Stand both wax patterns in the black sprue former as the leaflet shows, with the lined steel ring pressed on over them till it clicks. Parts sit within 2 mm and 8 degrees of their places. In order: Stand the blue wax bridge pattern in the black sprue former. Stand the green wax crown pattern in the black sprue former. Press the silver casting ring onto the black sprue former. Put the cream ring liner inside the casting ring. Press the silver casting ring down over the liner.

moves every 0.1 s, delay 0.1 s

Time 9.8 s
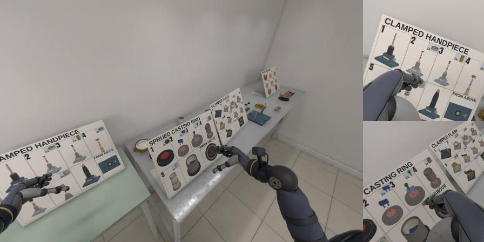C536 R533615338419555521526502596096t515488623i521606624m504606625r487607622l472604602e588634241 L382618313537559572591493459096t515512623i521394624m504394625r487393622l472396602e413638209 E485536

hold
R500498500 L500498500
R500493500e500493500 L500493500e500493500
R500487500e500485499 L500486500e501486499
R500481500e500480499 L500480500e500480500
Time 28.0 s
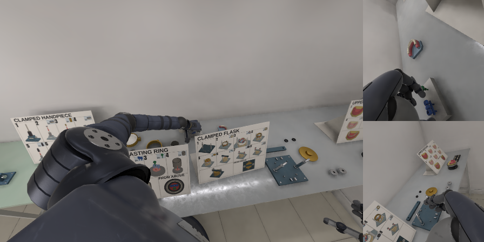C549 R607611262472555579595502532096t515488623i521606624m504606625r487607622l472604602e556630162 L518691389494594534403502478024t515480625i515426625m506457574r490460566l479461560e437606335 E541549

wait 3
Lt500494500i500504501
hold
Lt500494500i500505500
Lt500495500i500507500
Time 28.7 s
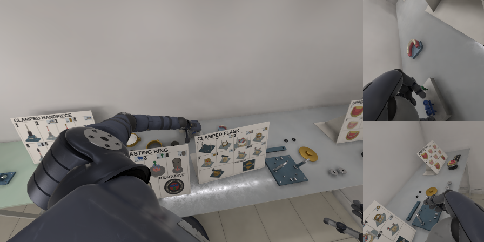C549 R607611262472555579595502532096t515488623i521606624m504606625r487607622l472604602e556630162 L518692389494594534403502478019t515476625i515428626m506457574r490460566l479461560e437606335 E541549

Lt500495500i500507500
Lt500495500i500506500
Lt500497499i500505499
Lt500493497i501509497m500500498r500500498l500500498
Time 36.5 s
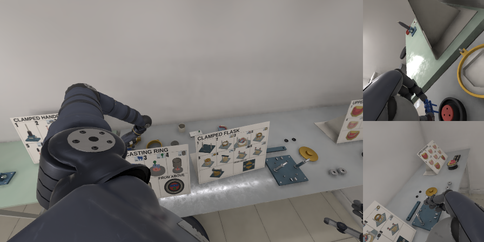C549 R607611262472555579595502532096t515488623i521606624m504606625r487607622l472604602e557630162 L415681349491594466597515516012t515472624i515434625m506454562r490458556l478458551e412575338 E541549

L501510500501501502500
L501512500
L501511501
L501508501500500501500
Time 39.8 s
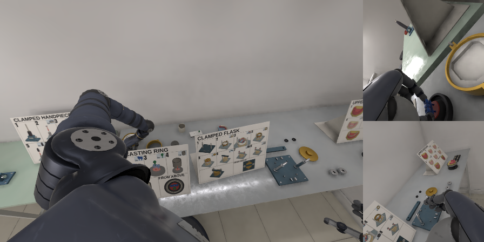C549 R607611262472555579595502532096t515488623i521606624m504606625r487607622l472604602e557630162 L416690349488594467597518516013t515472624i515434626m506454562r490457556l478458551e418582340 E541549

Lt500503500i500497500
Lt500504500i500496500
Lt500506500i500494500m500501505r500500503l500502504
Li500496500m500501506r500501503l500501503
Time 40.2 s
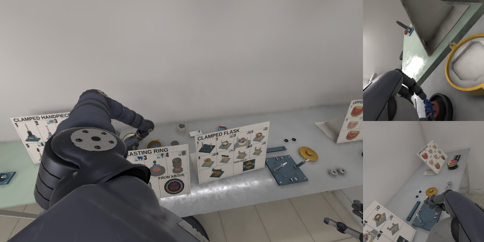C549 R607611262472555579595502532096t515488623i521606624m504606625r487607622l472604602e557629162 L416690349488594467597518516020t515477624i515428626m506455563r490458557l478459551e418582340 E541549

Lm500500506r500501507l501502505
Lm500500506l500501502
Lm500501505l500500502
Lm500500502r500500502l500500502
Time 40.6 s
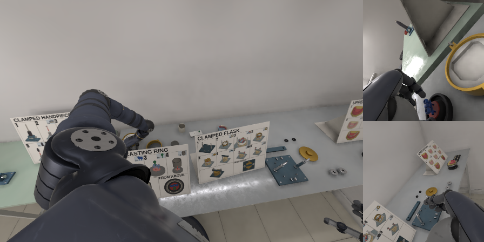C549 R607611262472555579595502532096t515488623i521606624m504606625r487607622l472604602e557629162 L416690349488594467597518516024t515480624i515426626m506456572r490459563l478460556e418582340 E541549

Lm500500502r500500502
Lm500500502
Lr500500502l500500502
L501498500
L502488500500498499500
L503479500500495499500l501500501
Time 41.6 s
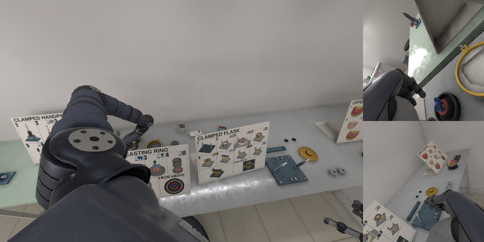C549 R607611262472555579595502532096t515488623i521606624m504606625r487607622l472604602e557630162 L420682350496594465593516533024t515480624i515426626m506456574r490459566l479461560e415577340 E541549

L516494505500481498500
L517494505501482499500
L517495505500482499500
L518495505500481498500
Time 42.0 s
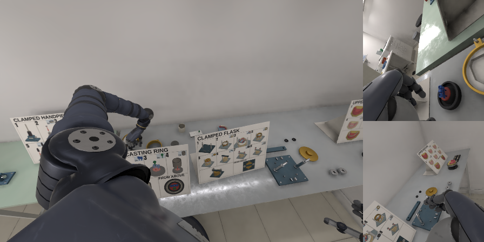C549 R607611262472555579595502532096t515488623i521606624m504606625r487607622l472604602e557630162 L426680351506594466582514555024t515480624i515426626m506456574r490459566l479461560e416577340 E541549

L519496506500481498500
L520497507501481499500
L520497506501482499500
L520497506501482499500
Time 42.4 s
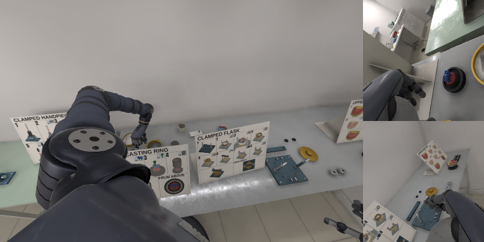C549 R607611262472555579595502532096t515488623i521606624m504606625r487607622l472604602e557630162 L435678355517594470564512576024t515480624i515426626m506456574r490459566l479461560e418579341 E541549

L521497507501481499500
L522498507501481499500
L522498508501481499500
L523498508501481499500
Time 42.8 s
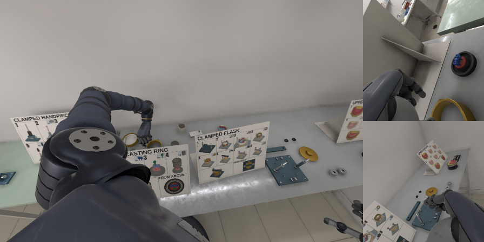C549 R607611262472555579595502532096t515488623i521606624m504606625r487607622l472604602e557630162 L445677358526594478540511591024t515480624i515426626m506456574r490459566l479461560e419580341 E541549

L524499508501482499500
L524499508501482499500
L524499509501481499500
L525499509501481499500
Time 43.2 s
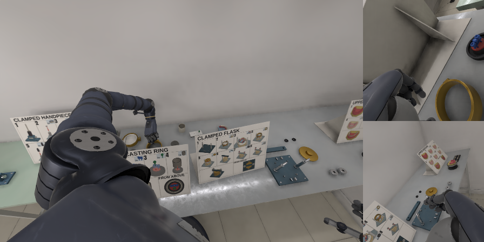C549 R607611262472555579595502532096t515488623i521606624m504606625r487607622l472604602e557629162 L455676362532594487513509599024t515480624i515426626m506456574r490459566l479461560e420581341 E541549

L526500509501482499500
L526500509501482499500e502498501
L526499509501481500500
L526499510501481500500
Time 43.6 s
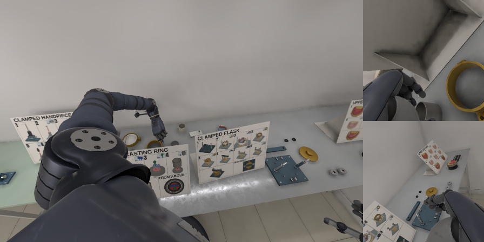C549 R607611262472555579595502532096t515488623i521606624m504606625r487607622l472604602e557630162 L468676367535594499481508598024t515480624i515426626m506456574r490459566l479461560e421581342 E541549

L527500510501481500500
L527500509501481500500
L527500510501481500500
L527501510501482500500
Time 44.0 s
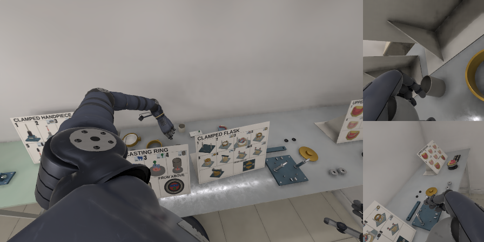C549 R607611262472555579595502532096t515488623i521606624m504606625r487607622l472604602e557630162 L479676371533594509457507590024t515480624i515426626m506456574r490459566l479461560e422582342 E541549

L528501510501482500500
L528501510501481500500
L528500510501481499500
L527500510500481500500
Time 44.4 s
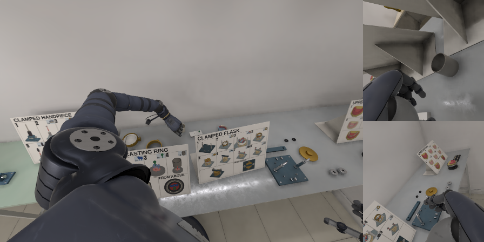C549 R607611262472555579595502532096t515488623i521606624m504606625r487607622l472604602e557630162 L492677377528594519431505572024t515480624i515426626m506456574r490459566l479461560e424583342 E541549

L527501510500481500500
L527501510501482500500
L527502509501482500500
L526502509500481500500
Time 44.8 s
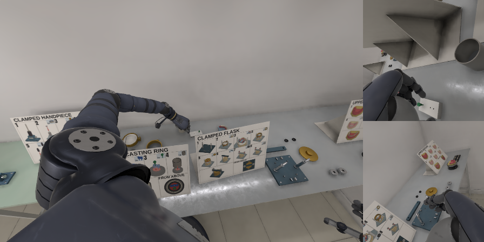C549 R607611262472555579595502532096t515488623i521606624m504606625r487607622l472604602e557630162 L504677382521594527413505550024t515480624i515426626m506456574r490459566l479461560e428584344 E541549

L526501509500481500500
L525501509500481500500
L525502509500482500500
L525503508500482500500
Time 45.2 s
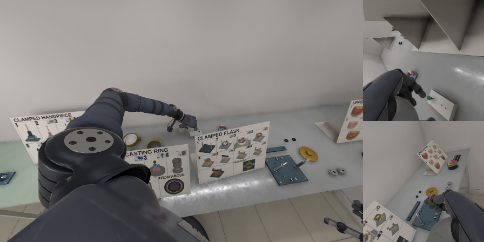C549 R607611262472555579595502532096t515488623i521606624m504606625r487607622l472604602e557630162 L514678386512594531403505523024t515480624i515426626m506456574r490459566l479461560e436583347 E541549

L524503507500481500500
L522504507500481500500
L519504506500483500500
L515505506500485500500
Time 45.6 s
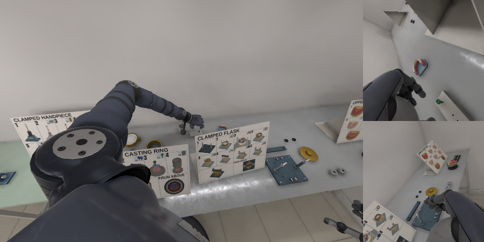C549 R607611262472555579595502532096t515488623i521606624m504606625r487607622l472604602e557630162 L524680389504595532400506495024t515480624i515426626m506456574r490459566l479461560e452576352 E541549

L510508505500488500500
L507510502500491500500
L503508500500495500500
hold
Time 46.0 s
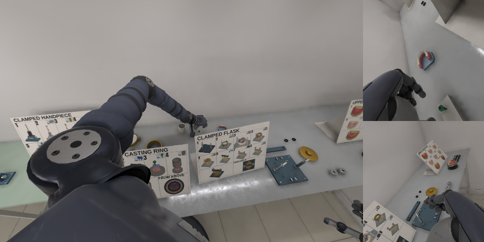C549 R607611262472555579595502532096t515488623i521606624m504606625r487607622l472604602e556630162 L528683391499595532402506480024t515480624i515426626m506456574r490459566l479461560e460576352 E541549

hold
hold
hold
L501506500t500497500i500505500
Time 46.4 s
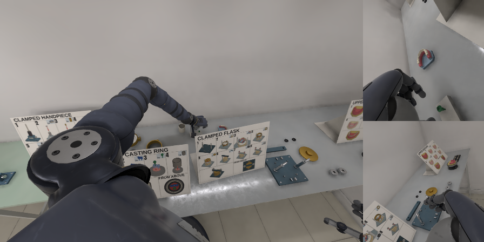C549 R607611262472555579595502532096t515488623i521606624m504606625r487607622l472604602e557630162 L528684391498595532403506478024t515480624i515426626m506456574r490459566l479461560e461576352 E541549

L501513500t500496501i500506500
L500515500i500506500
L499513500t500496500i500504500
L499510500i500504499
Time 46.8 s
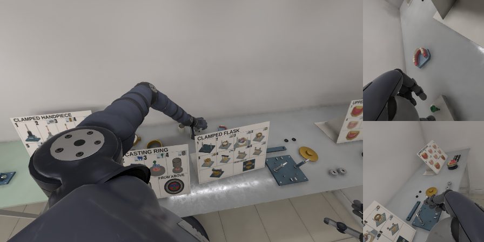C549 R607611262472555579595502532096t515488623i521606624m504606625r487607622l472604602e557630162 L529689391498595532402506479017t515476625i515432626m506456574r490459566l479461560e461581351 E541549

L499506499t501492498i501509498m500500498r500500498l500499498
L500503499t500498499i500503499m499500500r500500499l500500499
Lt500495499i500505499m500500499r500500499l500500499
Lt499502501i499496501m500500501r500500501l500500501
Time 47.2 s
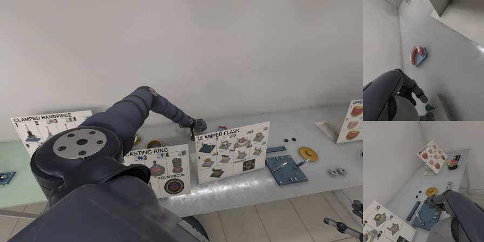C549 R607611262472555579595502532096t515488623i521606624m504606625r487607622l472604602e557630162 L528691391498595532403506478009t515471623i516438624m506456573r490459565l479461559e461584350 E541549

Lm500500501
hold
Lt500501500
Lt500495500i500504500
Lt500494500
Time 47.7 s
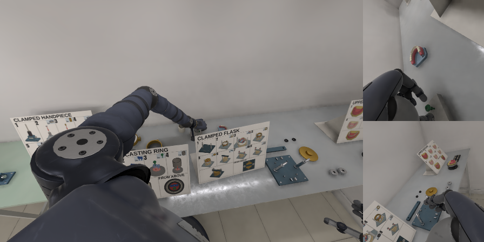C549 R607611262472555579595502532096t515488623i521606624m504606625r487607622l472604602e557630162 L528691391498595532403506478012t515473624i515435625m506456574r490459566l479461559e461585349 E541549

Li500505500
Lt500495500i500505500
Lt500496500i500505500
Lt500496500i501505500
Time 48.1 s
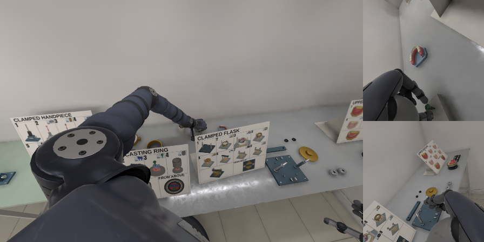C549 R607611262472555579595502532096t515488623i521606624m504606625r487607622l472604602e557630162 L528691391498595532403506478002t515466624i516441626m506456574r490459566l479461559e461584349 E541549

Lt500499500i500502500
Lt501495498i501505498m500500499r500500499l500500499
Lt501491496i501509496m500500497r500500497l500500497
Lt501490496i502510496l501500497
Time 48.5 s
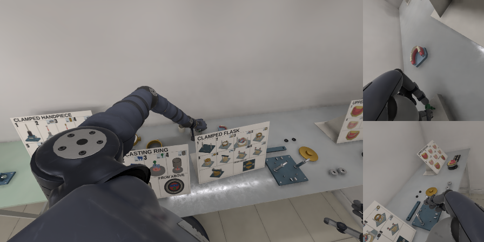C549 R607611262472555579595502532096t515488623i521606624m504606625r487607622l472604602e557630162 L528691391498595532403506478001t515465625i516442626m506456574r490459566l478461559e461584350 E541549

Lt501490497m500500497r500500497
Lm500500497r500500497l501499498
L500500500m500500497l501499498
Lm500500497r500500497l500500498
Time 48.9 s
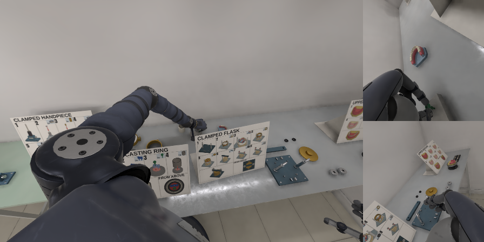C549 R607611262472555579595502532096t515488623i521606624m504606625r487607622l472604602e557630162 L528691391498595532403506478000t515464624i516444625m506456570r490460562l479460556e461584349 E541549

Lm500500497r500500497l500500498
hold
L500500499500500498500m500500497r500499497l500499498
L499498500501500497500
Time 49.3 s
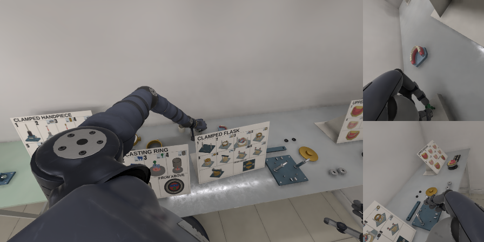C549 R607611262472555579595502532096t515488623i521606624m504606625r487607622l472604602e557630162 L529691391499595532403506479000t515464624i516444625m506456567r491460559l479460553e460585349 E541549

L498496500m500500497l500499498
L499493500500500499500m500499498r499499499
L500490500
L500489500
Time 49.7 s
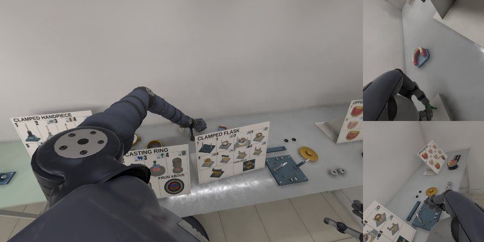C549 R607611262472555579595502532096t515488623i521606624m504606625r487607622l472604602e557630162 L528690391501594533403509478000t515464624i516444625m506456564r490459557l479459551e458585349 E541549

L500491500m500500499r500499499
L500495500
hold
hold
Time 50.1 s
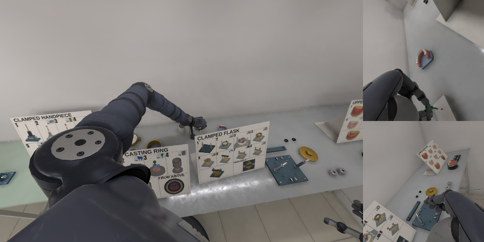C549 R607611262472555579595502532096t515488623i521606624m504606625r487607622l472604602e557630162 L528686391501594533403509478000t515464624i516444625m506455563r490457556l478459551e457581351 E541549

hold
L496494498500505500500
L491489496500510500500
L485489495499513501500
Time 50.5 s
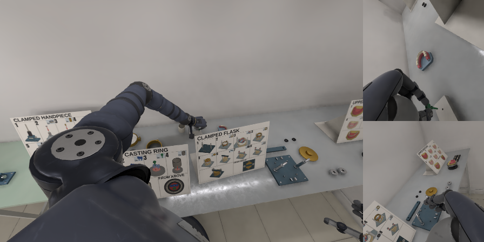C549 R607611262472555579595502532096t515488623i521606624m504606625r487607622l472604602e556630162 L526684390503594533401509486000t515464624i516444625m506455562r490457556l478459551e452580351 E541549

L482491494499516501500
L479493494500518501500
L477494493500518501500
L477494492499518501500
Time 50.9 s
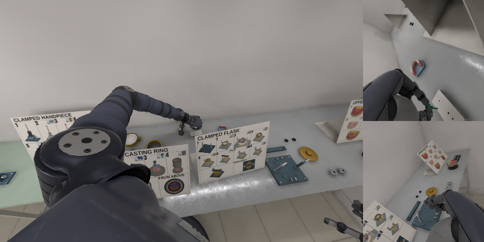C549 R607611262472555579595502532096t515488623i521606624m504606625r487607622l472604602e557630162 L518680387510595530401507511000t515464624i516444625m506455562r490457556l478459551e438585347 E541549

L477494491499519500500
L476495491499519500500
L475496491500518501500
L475496491500518501500
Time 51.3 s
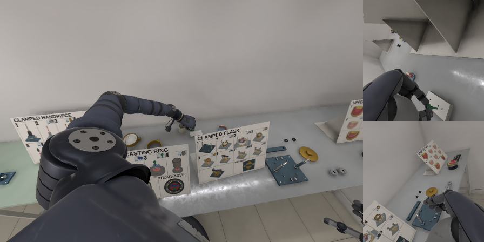C549 R607611262472555579595502532096t515488623i521606624m504606625r487607622l472604602e557629162 L509678384516595527407506535000t515464624i516444625m506455562r490457556l478459551e430586344 E541549

L475497490499519500500
L475497490499519500500
L475497490500519501500t502490497i501508497
L475497491500518501500
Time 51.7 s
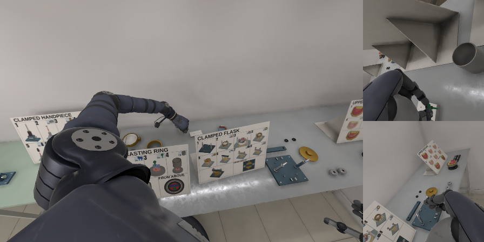C549 R607611262472555579595502532096t515488623i521606624m504606625r487607622l472604602e557630162 L498677379523595521420506560000t515464624i516444625m506455562r490457556l478459551e425585342 E541549

L474497490499518501500
L474497490499519501500
L474497491500519500500
L475498490500518500500
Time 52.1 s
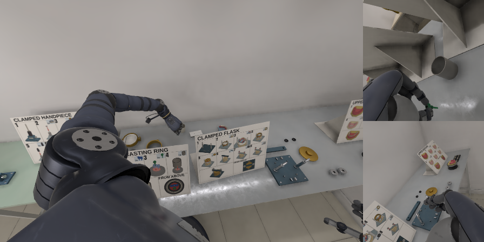C549 R607611262472555579595502532096t515488623i521606624m504606625r487607622l472604602e557630162 L486675374528595513443505582000t516464624i516443625m506455562r490457556l478459551e422583341 E541549

L475498490500518501500
L474498490500519501500
L474497490500519500500
L475498490499518500500t501492498i501507498
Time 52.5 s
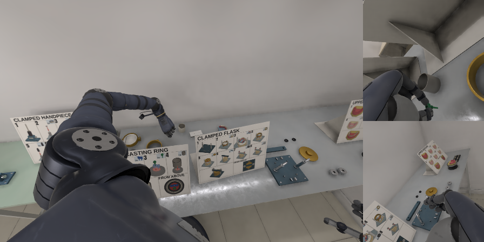C549 R607611262472555579595502532096t515488623i521606624m504606625r487607622l472604602e557630162 L476674369530595507465504594000t516464624i516443625m506455562r490457556l478459551e420582341 E541549

L475498490499518501500t501491497i501508497
L475498491500519501500t500492498i501507498
L476498491500519500500t500493498i501507498m500500501
L476498491499519500500t500494498i501505498r500500501l500500501
